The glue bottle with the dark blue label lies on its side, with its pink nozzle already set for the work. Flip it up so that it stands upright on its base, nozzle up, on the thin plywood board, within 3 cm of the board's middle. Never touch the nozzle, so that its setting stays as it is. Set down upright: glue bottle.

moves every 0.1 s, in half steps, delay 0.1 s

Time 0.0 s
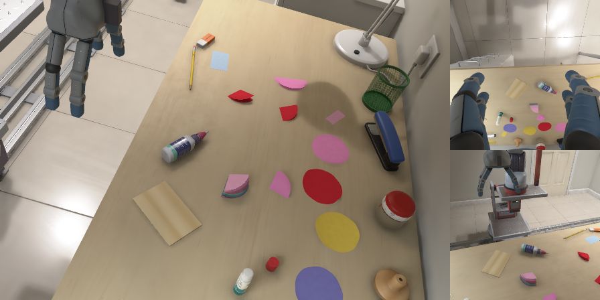C549 R465608373500600500523500597126t518426647i518574647m482574647r482426647e398502423

hold
R509502506500502500500t500504500i500496500m500496500r500504500
R524508513500506500500t500507500i500493500m500493500r500507500
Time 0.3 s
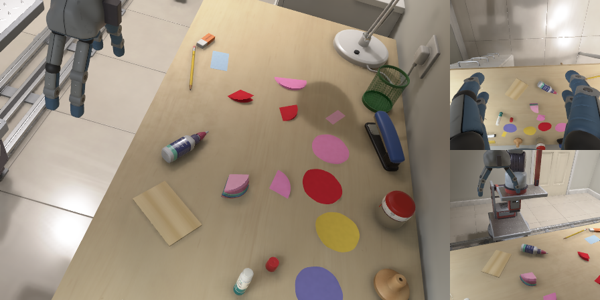C549 R465608373500600500523500597126t518426647i518574647m482574647r482426647e398502423

R542514522500520503500t500510500i500490500m500490500r500510500
R556520531497536507500t500510500i500490500m500490500r500510500
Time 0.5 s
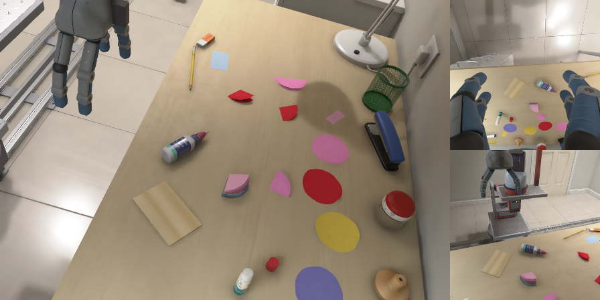C549 R468609375500600500527500596121t518431647i518568647m482568647r482432647e399502423

R568526538496550508500t500509500i500490500m500490500r500510500
R572530540493560507500t500507500i500489500m500489500r500511500
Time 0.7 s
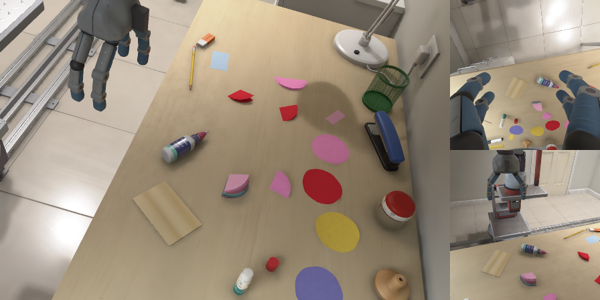C549 R474612379496600499541502591108t518438647i518562647m482562647r482438647e404504422

R574532539490564507500t500505500i500489500m500489500r500511500
R571534538490566507500t500505500i500489500m500489500r500511500
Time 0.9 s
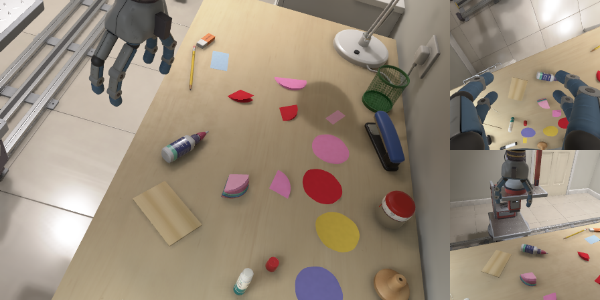C549 R482615383493600497561506579097t518443647i518556647m482556647r482444647e411506422

R564536536489566505500t500506500i500489500m500489500r500511500
R559536532486566505500t500507500i500490500m500490500r500510500
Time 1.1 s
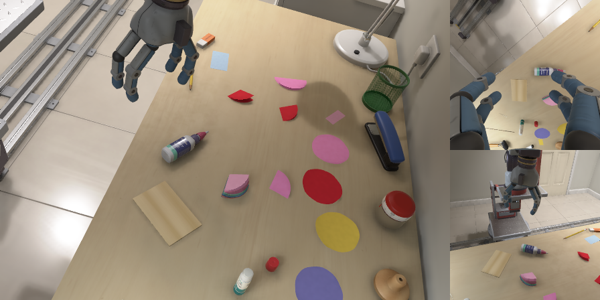C549 R490619387489599496578511562088t518445647i518549647m482549647r482451647e419510422

R553536526484566502500t500508500i500496500m500496500r500504500
R548538523484566502500t500509500i500497500m500497500r500503500
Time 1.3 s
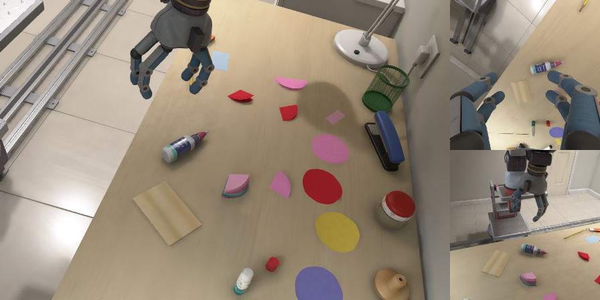C549 R496623390486599493590516540077t518450647i518543647m482543647r482457647e426513422

R541536520483564500500t500498500
R537540518480564499500t500504499i500486498m500486498r500514498
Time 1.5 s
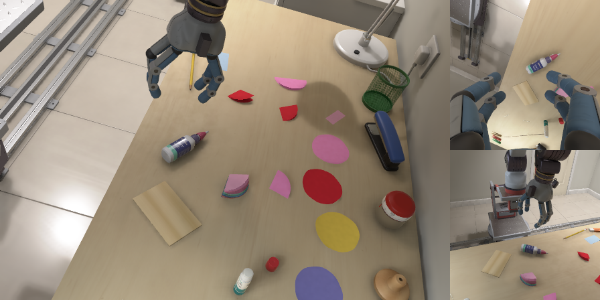C549 R501627392483598491597518516071t518455647i518543647m482543647r482457647e432517422

R530538515479564498500t500499500i500499500m500499500r500501500
R524542510478564496500t500504500i500501500m500501500r500499500
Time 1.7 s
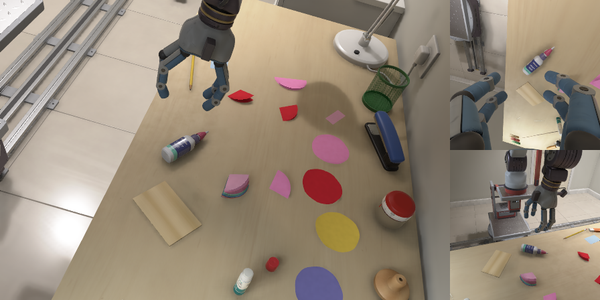C549 R504631394480597487598519491066t518454647i518537646m482537646r482463646e437521423

R517540507477562495500t500504500i500499500m500499500r500501500
R512544504475562493500i500503500m500503500r500497500
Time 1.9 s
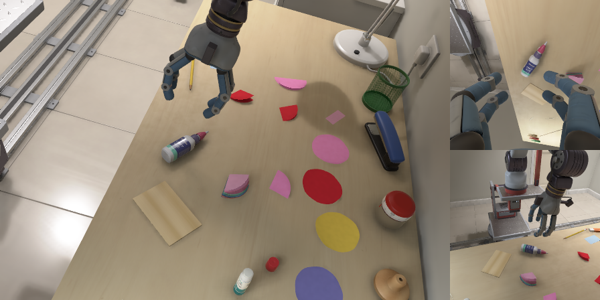C549 R507635395478596484593516467067t518456647i518539647m482539647r482461647e442524424

R507540503477556492500
R503536500480548492500
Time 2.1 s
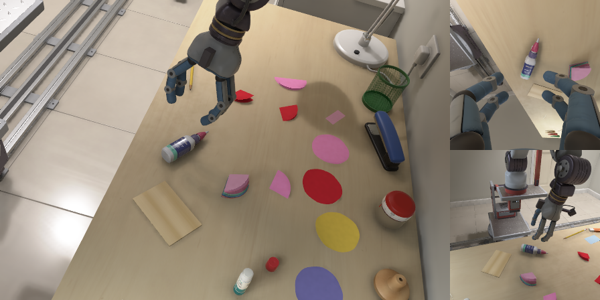C549 R508640395477595480584509446063t518459647i518538647m482538647r482462647e445527425

R499530496485536493500
R498530494489520495500
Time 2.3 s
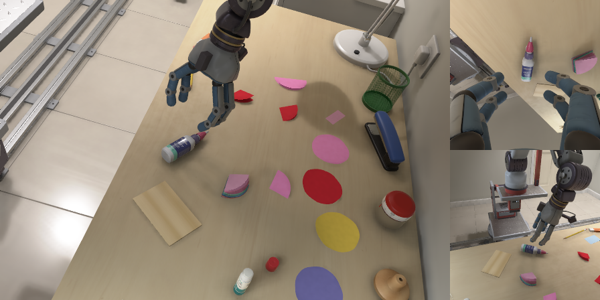C549 R508643395475594478574503433065t518459647i518540647m482540647r482460647e448529425

R495522496496508498500
hold
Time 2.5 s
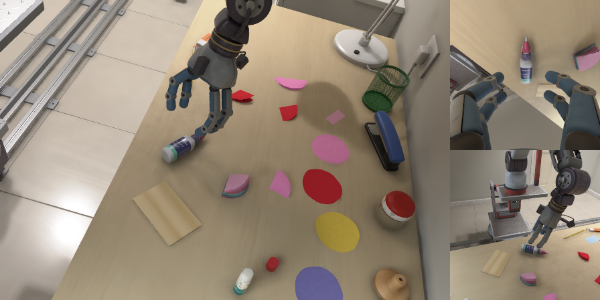C549 R507646394475594476570500428066t518459647i518541647m482541647r482459647e449531425

R499500498
R500500500500500500500
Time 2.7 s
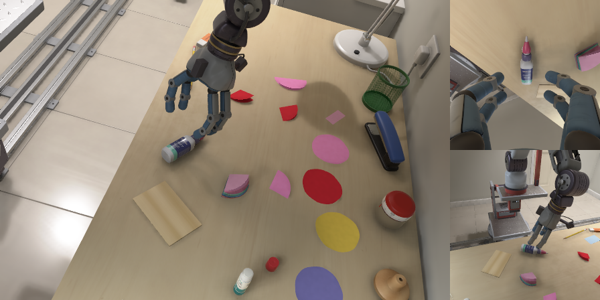C549 R507647394475594477569500428066t518459647i518541647m482541647r482459647e449531425

R500500500
hold
R500508497t500504500i500496500m500496500r500504500
R498522494t500505500i500495500m500495500r500505500
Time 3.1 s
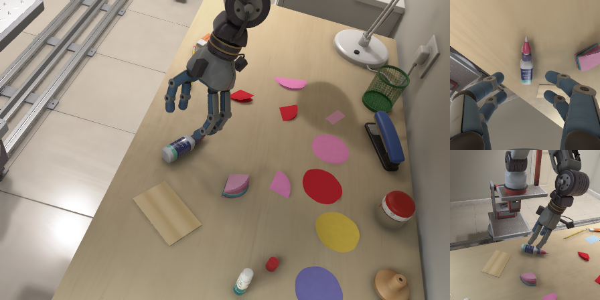C549 R507647394475594477569500428066t518459647i518541647m482541647r482459647e449531425

R494538487t500505500
R488552484t500505500i500495500m500495500r500505500
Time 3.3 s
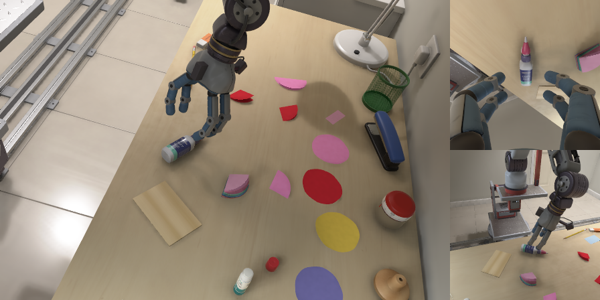C549 R507649393475594477569500428060t518462647i518538647m482538647r482462647e450532424

R487558485t500505500i500495500m500495500r500505500
R489550488t500505500i500495500m500495500r500505500
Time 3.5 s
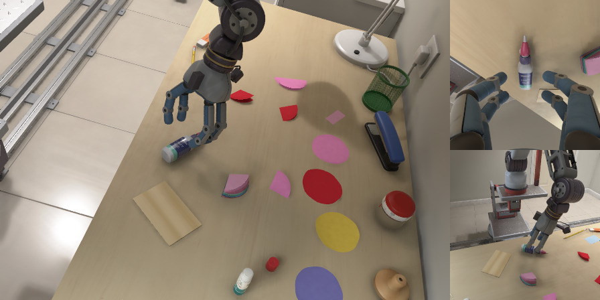C549 R506655391475594477569500428056t518465647i518536647m482536647r482464647e452534423

R491536491t500508499i500489498m500489498r500511498
R494522495t500501500i500499500m500499500r500501500
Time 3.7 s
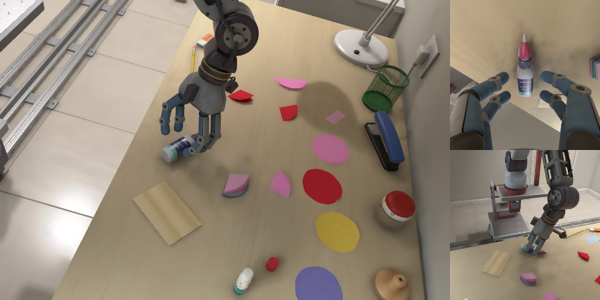C549 R505660390475594477569500428049t518468647i518533647m482533647r482467647e454536422

R498510497i500501500m500501500r500499500
Ri500503501m500503501r500497501
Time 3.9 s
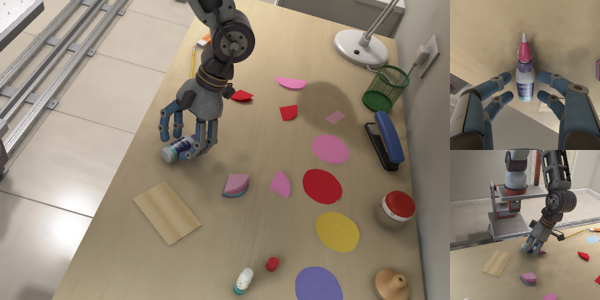C549 R504663390475594477569500428040t518472646i518528646m482528646r482472646e455538421

hold
R500500500
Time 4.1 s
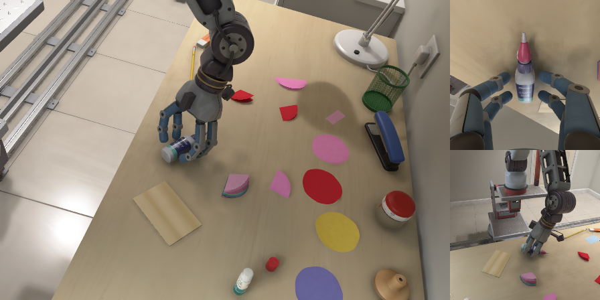C549 R504663389475594477569500428046t518469647i518531647m482531647r482469647e455538421

hold
Rt500504500i500496500m500496500r500504500
Rt500505500i500495500m500495500r500505500
Rt500505500i500495500m500495500r500505500
Rt500505500i500495500m500495500r500505500
